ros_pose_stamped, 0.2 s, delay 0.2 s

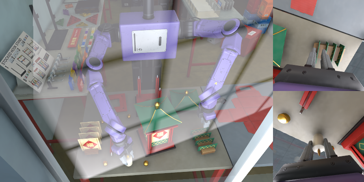R 684 -151 42, 17 19 -97, -76 65 -1, 36. L 532 261 91, -2 11 -99, 99 14 -1, 20. Base. Camera 1175 -92 971, -72 0 -69, 4 100 -4
right_pose: {position: {x: 0.6837, y: -0.1505, z: 0.0416}, orientation: {x: -0.412, y: 0.902, z: 0.052, w: 0.121}}
right_gripper: {position: 0.0363}
left_pose: {position: {x: 0.5321, y: 0.2614, z: 0.0908}, orientation: {x: -0.654, y: -0.755, z: -0.034, w: 0.043}}
left_gripper: {position: 0.0202}
base: {forward: 0.0000, left: 0.0000, turn_left: 0.000}

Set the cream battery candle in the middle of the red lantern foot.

right_pose: {position: {x: 0.6831, y: -0.1513, z: 0.0439}, orientation: {x: -0.412, y: 0.902, z: 0.054, w: 0.120}}
right_gripper: {position: 0.0000}
left_pose: {position: {x: 0.5352, y: 0.2646, z: 0.0799}, orientation: {x: -0.651, y: -0.757, z: -0.037, w: 0.043}}
base: {forward: 0.0001, left: 0.0000, turn_left: 0.000}
